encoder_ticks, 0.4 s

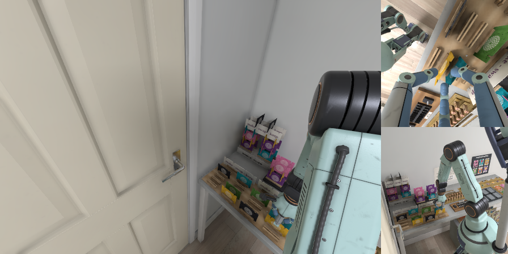R joints 65 20 136 21 19 -3, 125 -321 86, 2 -4 -100, 15 -99 4, 30, tips 0 -23 146, 20 11 147, -20 11 146. Torso joints 279. Base. Camera 47 162 744, 70 -45 -55, -54 -84 0
2791,2280,3591,2284,2269,2011,30,0,-23,146,20,11,147,-20,11,146,279,0,0,2048

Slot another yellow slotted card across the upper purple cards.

2786,2309,3591,2306,2236,1992,21,0,-18,146,16,9,147,-16,9,146,279,0,0,2048
